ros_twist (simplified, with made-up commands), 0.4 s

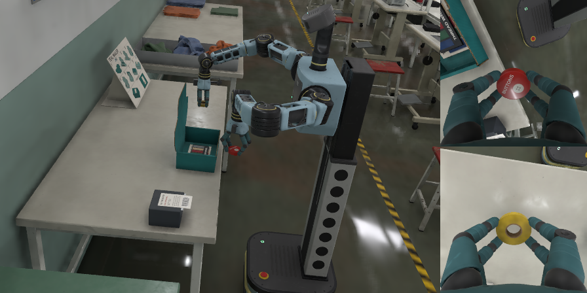R 524 -414 880, 0 0 -100, -15 99 0, 44, tips 19 -30 131, 19 30 131, -19 27 130, -19 -27 130. L 345 138 931, 0 0 -100, -93 36 0, 38, tips 19 27 130, 19 -28 131, -19 -27 131, -19 27 131. Base. Camera 388 1719 1807, 1 -88 -48, -99 -6 8

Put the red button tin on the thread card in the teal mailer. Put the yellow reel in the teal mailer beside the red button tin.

right_twist: {linear: {x: -0.025, y: 0.055, z: 0.012}, angular: {x: 0.00, y: 0.00, z: 0.32}}
right_gripper: {position: 0.029}
right_thumb: {thumb_x: 0.000, thumb_y: 0.000, thumb_z: 0.000}
right_index: {index_x: 0.000, index_y: 0.000, index_z: 0.000}
right_middle: {middle_x: 0.000, middle_y: 0.000, middle_z: 0.000}
right_ring: {ring_x: 0.000, ring_y: 0.000, ring_z: 0.000}
left_twist: {linear: {x: 0.044, y: -0.042, z: -0.006}, angular: {x: 0.00, y: 0.00, z: 0.00}}
left_gripper: {position: 0.023}
left_thumb: {thumb_x: 0.000, thumb_y: 0.000, thumb_z: 0.000}
left_index: {index_x: 0.000, index_y: 0.000, index_z: 0.000}
left_middle: {middle_x: 0.000, middle_y: 0.000, middle_z: 0.000}
left_ring: {ring_x: 0.000, ring_y: 0.000, ring_z: 0.000}
cmd_vel: {linear: {x: 0.000, y: 0.000}, angular: {z: 0.000}}
